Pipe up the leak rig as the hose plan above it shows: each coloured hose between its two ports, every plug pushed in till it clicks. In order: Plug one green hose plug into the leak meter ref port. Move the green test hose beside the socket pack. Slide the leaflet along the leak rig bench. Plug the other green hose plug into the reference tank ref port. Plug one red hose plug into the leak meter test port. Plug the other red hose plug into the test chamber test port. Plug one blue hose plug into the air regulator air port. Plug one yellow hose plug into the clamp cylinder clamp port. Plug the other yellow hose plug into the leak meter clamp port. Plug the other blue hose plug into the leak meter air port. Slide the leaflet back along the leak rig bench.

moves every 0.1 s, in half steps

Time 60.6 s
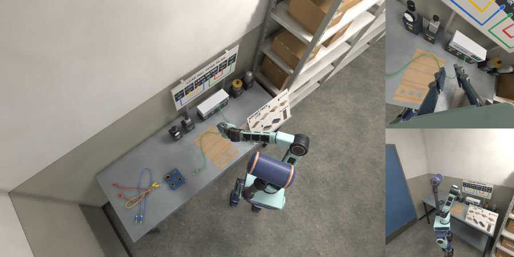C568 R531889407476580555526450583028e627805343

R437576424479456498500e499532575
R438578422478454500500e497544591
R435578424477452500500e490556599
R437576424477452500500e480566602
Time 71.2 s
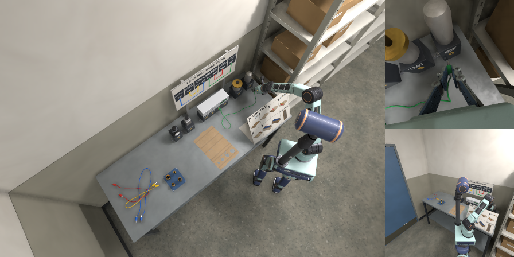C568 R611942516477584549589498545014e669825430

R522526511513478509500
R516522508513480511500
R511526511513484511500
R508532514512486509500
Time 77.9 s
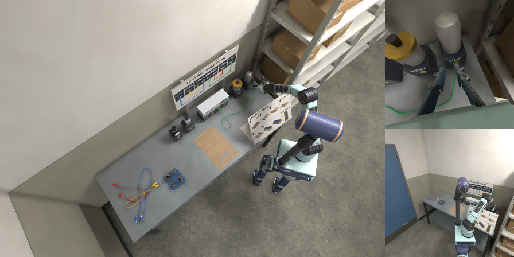C568 R607940520464576554581497558029e662826429

R422460425498504484500
R407470419498504482500e454476452
R403476418499504485500e454486459
R404480420501504487500
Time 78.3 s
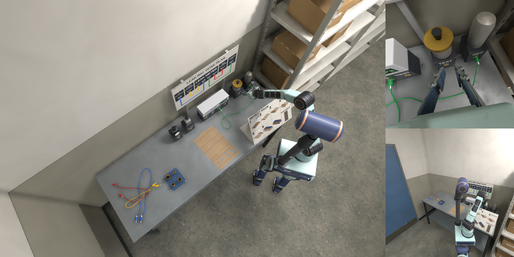C568 R587933502475580555582488556029e653820418

R401484417502502488500
R403490418504500491500
R401492417504498495500
R407496419507496498500
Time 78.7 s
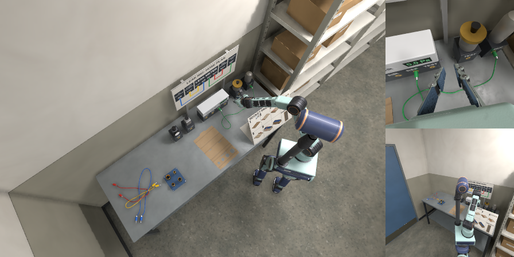C568 R565931484479579557581482555029e640820410

R404498416508494501500
R406500415509494504500
R409502413510492506500
R411506410510490508500
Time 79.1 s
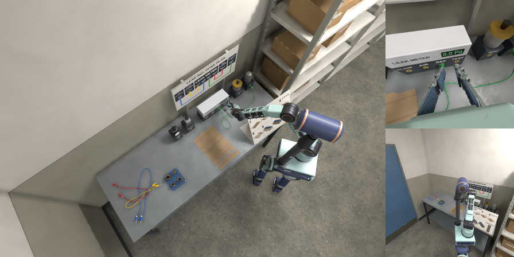C568 R545931465473574562579480558029e629823400

R411506408510490508500e457518462
R413508404509488510500
R415508403506488511500
R421508399505486510500
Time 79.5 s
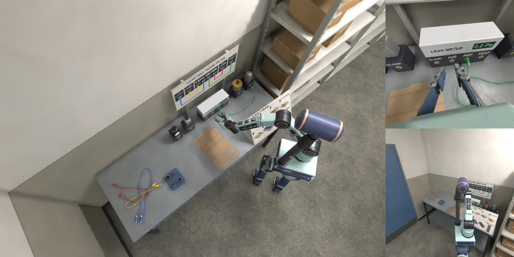C568 R526933444463568563575482563029e619827391

R422506397503486510500
R425506394500486511500
R429508395500486511500
R432508392498486512500
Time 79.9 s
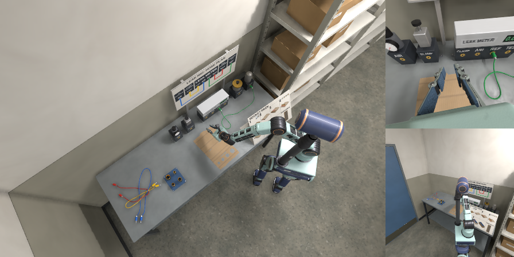C568 R510934421452565559569487571029e612832382

R433508391496486511500
R436506394496486511500
R440508395494486510500
R450508408495488509500
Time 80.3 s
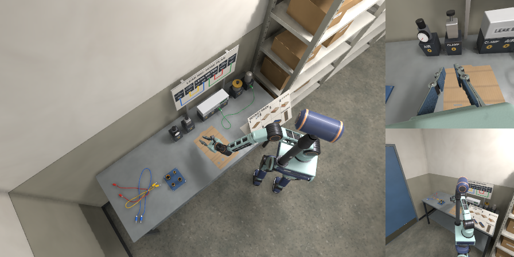C568 R496936397442563551563495577029e607838375

R460508425495490509500
R471506446495492507500
R480502464496496505500
R490502481
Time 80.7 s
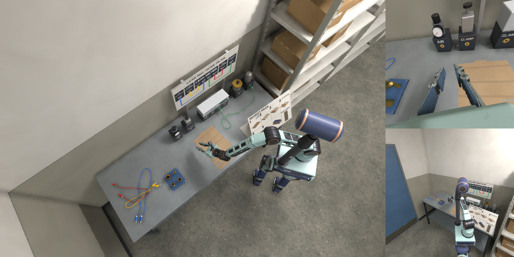C568 R491937386437562547560500580029e604842370

hold
hold
hold
hold
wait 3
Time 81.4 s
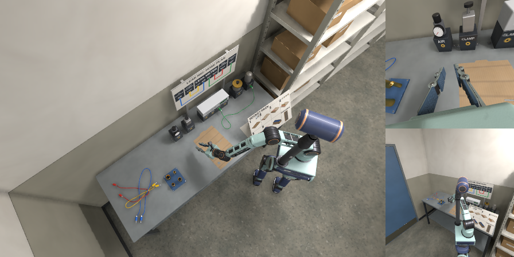C568 R491937386437562547560500580029e604842370

hold
Re499504519
Re499506532
Re500506528
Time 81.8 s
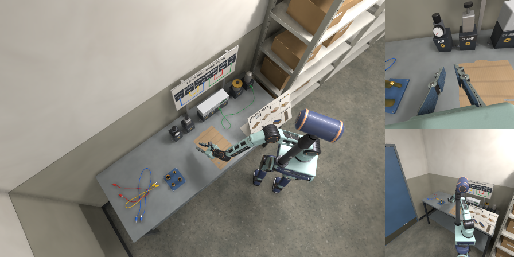C568 R491937387437562547560500580029e603843374

R500500500
hold
hold
hold
B498502500
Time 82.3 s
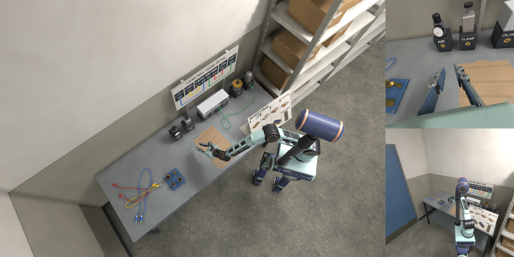C568 R491937387437562547560500580029e603843375

B494504500
B489508500
B484511500
B479515500
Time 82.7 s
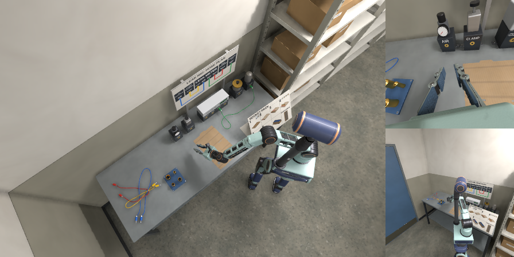C568 R485937383437562547560500580029e599843372

B474518500
B470521500
B466523500
B462526500
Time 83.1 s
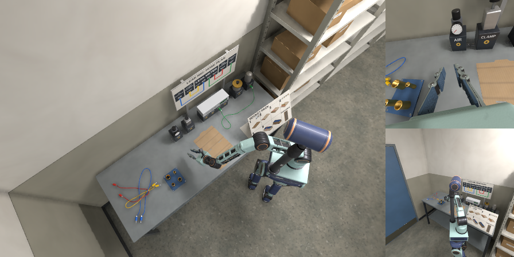C568 R474937374437562547560500580029e587843362

B459528501
B455531501
B453533500
B450535500
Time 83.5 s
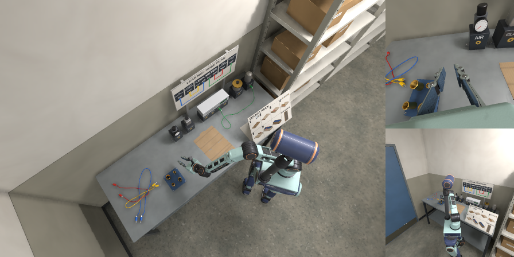C568 R456937359437562547560500580029e568843348

B448536500
B446537500
B445538500
B445538500
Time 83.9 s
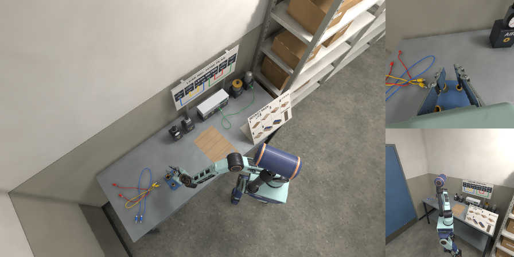C568 R430937339437562547560500580029e546843330

B445538500
B444539501
B444539501
B444539500
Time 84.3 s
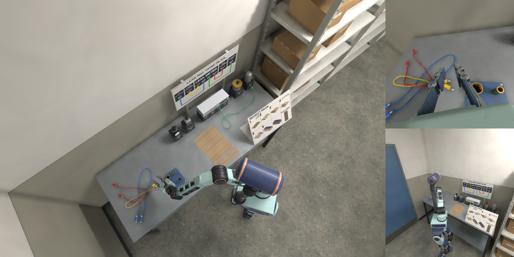C568 R406937321437562547560500580029e522843312

B447537500
B449535500
B451534500
B453532500
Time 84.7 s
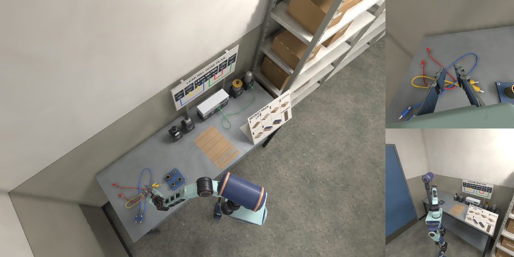C568 R385937304437562547560500580029e500843295

B455531501
B458529501
B462526500
B467523500
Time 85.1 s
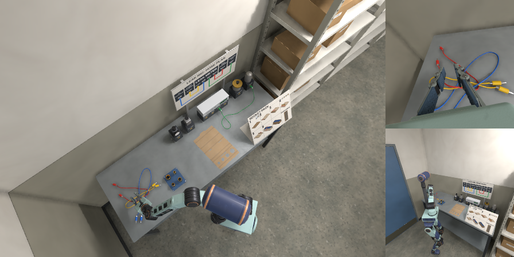C568 R368937291437562547560500580029e483843281

B471521500
B475518500
B479514500
B484511500
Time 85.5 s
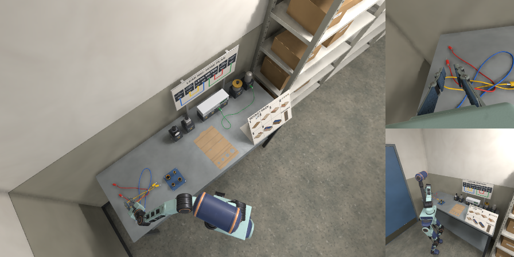C568 R358937283437562547560500580029e471843273

B489507500
B494504500
hold
hold
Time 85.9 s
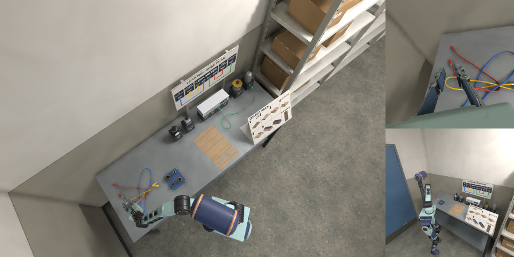C568 R356937281437562547560500580029e468843270

hold
hold
R483516511
R465534525500498500500
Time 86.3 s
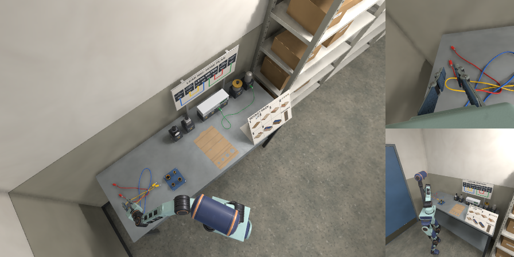C568 R354939283437562547560500580029e468845271

R449554538500496500500
R440560545500494500500
R438560545500494500500
R444556540499494502500
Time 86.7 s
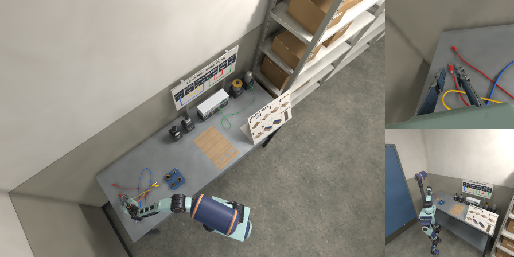C568 R341952292436563545557499582029e461861274

R459552529
R472546522501496503500
R484536509
R492528503
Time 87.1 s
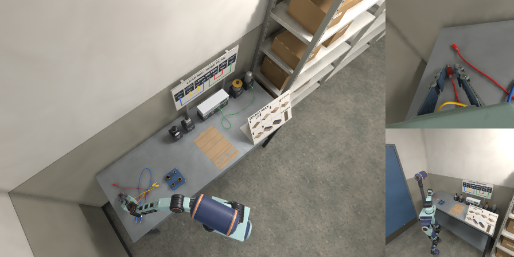C568 R336961296435562544555500583029e458874275

R496514500
hold
hold
R500500500500500500471
hold
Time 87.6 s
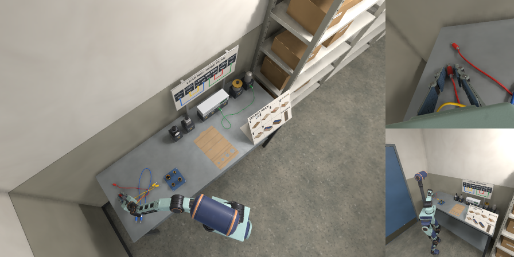C568 R335962296434562544555500583029e458876274

hold
hold
hold
hold
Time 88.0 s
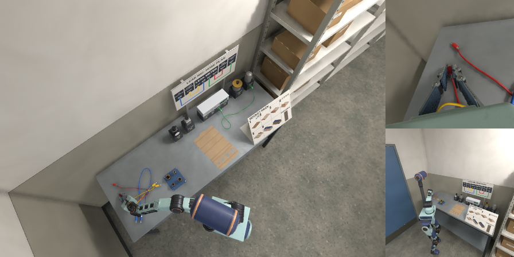C568 R335962296434562544555500583015e458876274

hold
hold
R502472501
R504440500
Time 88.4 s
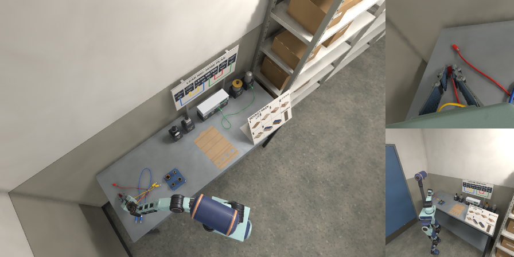C568 R335958296434561544555500583015e458875275

R514406503499498502500
R525390507501494503500
R540380513503492503500e547382527
R549382517502492505500
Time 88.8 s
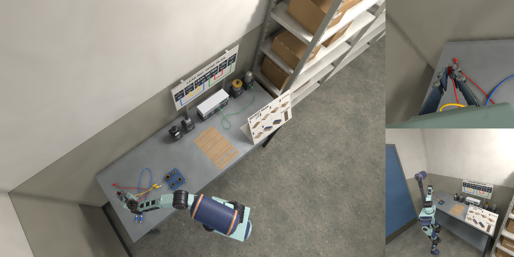C568 R342934298430559541551500586015e465853278

R551382518504490506500
R551382518504490506500
R548382514504490506500
R546380515503492508500
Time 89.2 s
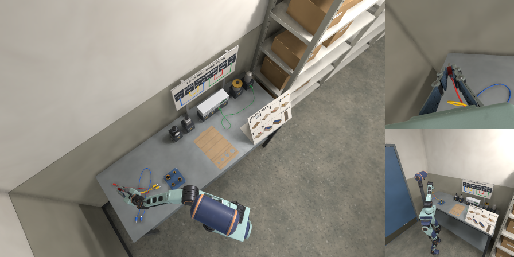C568 R353908301424553537544500590015e480830282

R540378513503494508500
R536376512503494508500
R531372510503494508500
R526374510503494508500
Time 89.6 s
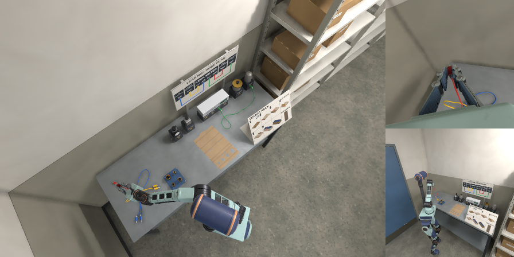C568 R361881304419547535540501592015e496816281

R522372511505496508500
R518370509505498510500
R514366508505498510500
R513370505503498510500
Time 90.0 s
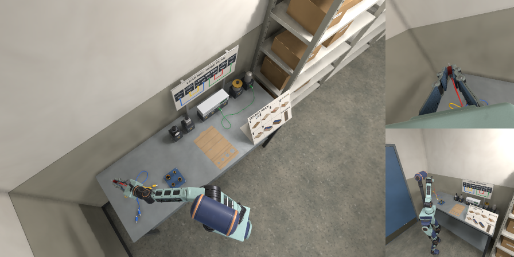C568 R365853305415541534538500593015e509808279

R512368507505498510500
R512372507505498510500
R510372506505498510500e524490509
R510372506505498510500e520496521
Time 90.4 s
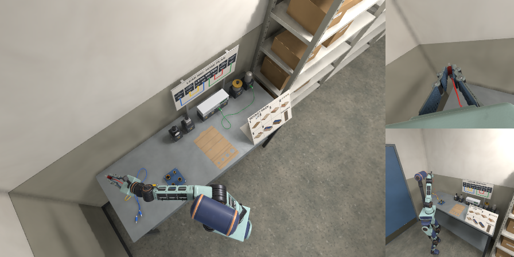C568 R367825306412534534536500593015e516805279

R512368509505498510500e514500525
R512370507505498510500e505504526
R510374506505498510500e497506518
R510380506505500510500e489508511
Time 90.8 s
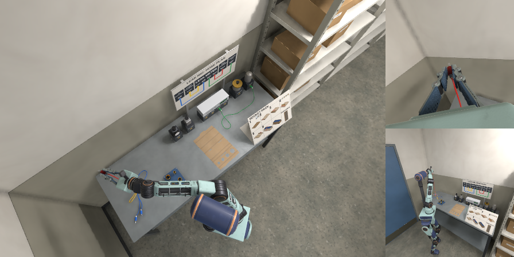C568 R370797308410527534535500594015e517806285

R509394505503500510500e485508505
R507416505503500510500e482506502
R504442501e485506499
R503462503502500505500e490502494
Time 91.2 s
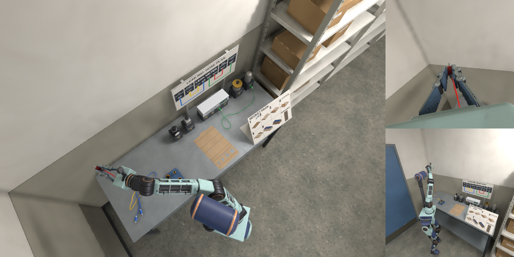C568 R372781308408522534535500594015e513807286

R500480500e496500494
Re499500497
hold
hold
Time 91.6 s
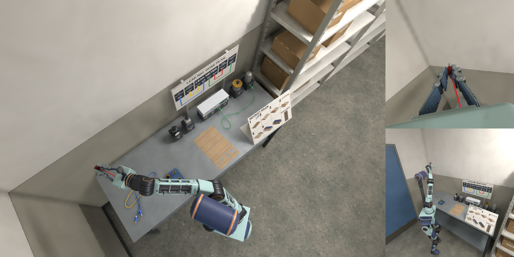C568 R372779308408521534535500594015e513808285

hold
hold
hold
hold
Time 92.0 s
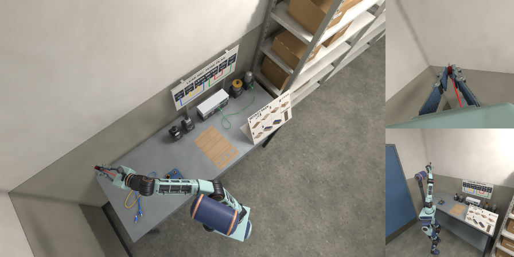C568 R372779308408521534535500594015e513808285

hold
hold
hold
hold
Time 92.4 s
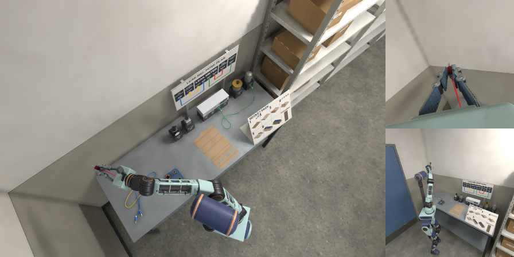C568 R372779308408521534535500594015e513808285

hold
hold
hold
hold
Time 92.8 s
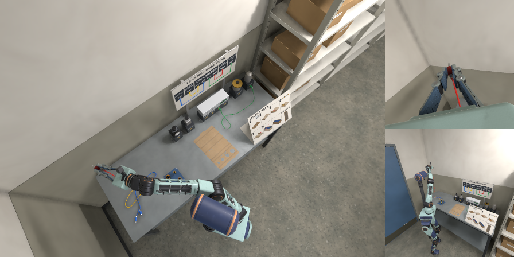C568 R372779308408521534535500594015e513808285

hold
hold
hold
hold
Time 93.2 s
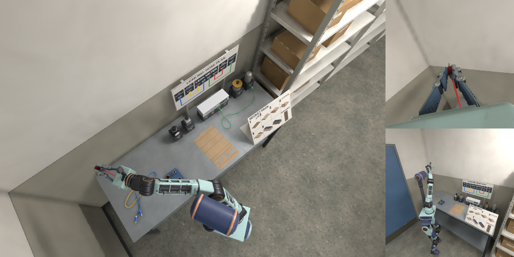C568 R372779308408521534535500594015e513808285

hold
hold
hold
hold
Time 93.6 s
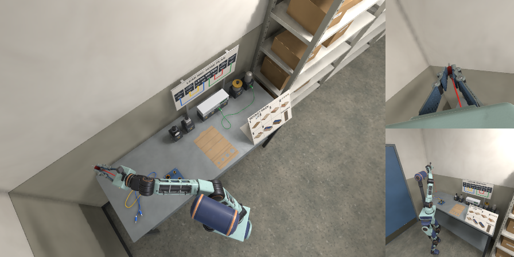C568 R372779308408521534535500594015e513808285

hold
hold
hold
hold
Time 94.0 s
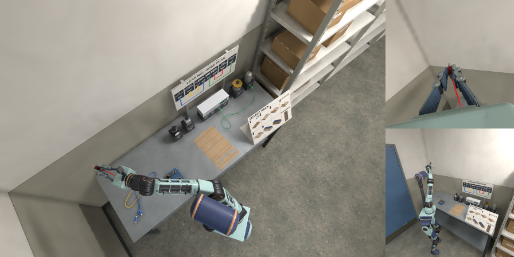C568 R372779308408521534535500594015e513808285

hold
hold
hold
hold
R507500505
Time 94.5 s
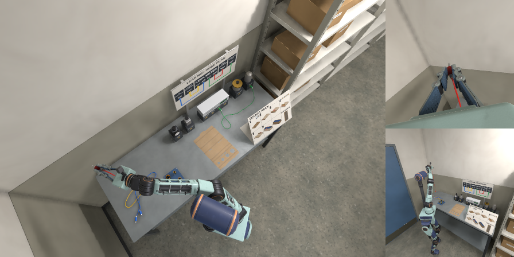C568 R372779308408521534535500594015e513808285

R517500511500502500500
R530500522499506497500e525492507
R542500531499510497500e532490510
R557500546499512497500e549484500
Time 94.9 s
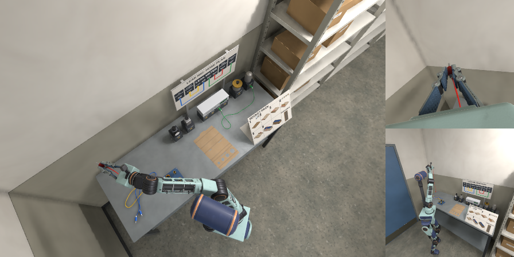C568 R378780313410522538539501592015e519806286

R570498553498514499500e559482491
R580498559496516499500e563482488
R586500567497518497500e562482479
R581498563497518497500e553484469
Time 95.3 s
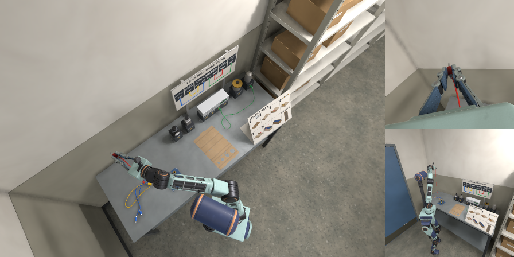C568 R394779326415523547549502587015e533801282

R575498557499518497500e543488465
R570500553499516497500e536490469
R564502550497514497500e534496485
R562502550497514497500e533500509
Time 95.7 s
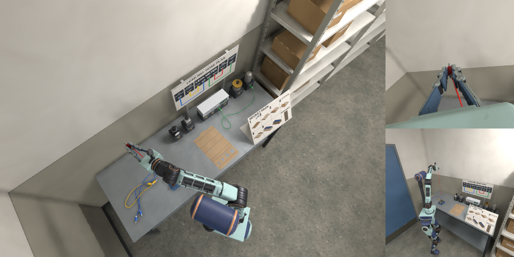C568 R409779337421524556558502581015e541799276

R568502556499516497500e541502522
R579498563498518499500e544504524
R586498565498520499500e545506522
R588498566499520497500e542506518
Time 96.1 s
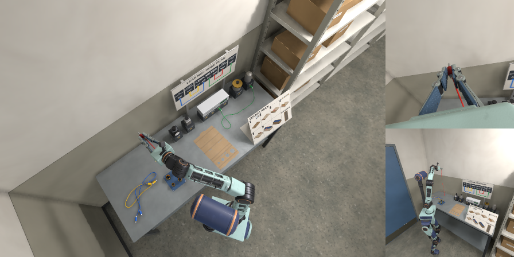C568 R426779350429526565568502573015e551800281

R587500568497520497500e537506514
R587500568497520497500
R587500568499518497500
R587500570499518497500
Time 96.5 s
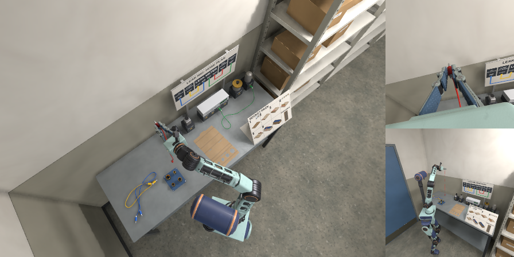C568 R445779365439528574578502563015e559802285

R587506570496520499500
R586514567496520499500
R586526567499520497500
R586536567499520497500
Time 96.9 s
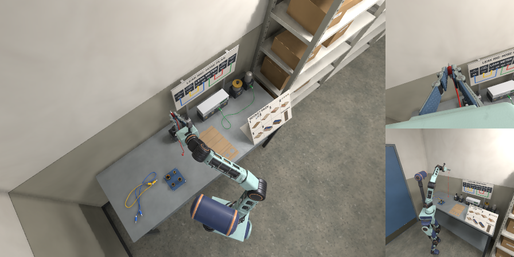C568 R464782380451530582586502551015e566803286

R587546568499520497500
R586552567496520499500
R586558567496518499500
R586560567497518497500
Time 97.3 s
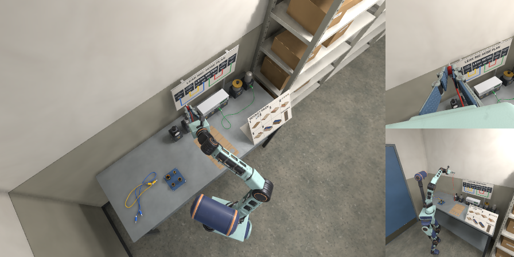C568 R483793395463532587592502538015e573805285

R584560567499518497500e520508499
R577558562498518499500e515506501
R569558555498516499500e509502499
R556558543499514497500e506500496
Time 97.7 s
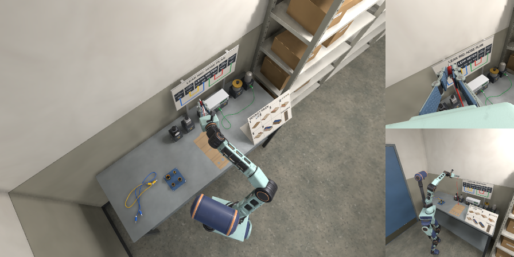C568 R498805407474533591596501527015e577806285

R542556531499510497500e502500494
R528552522498506499500
R515544510498504499500
R507536503
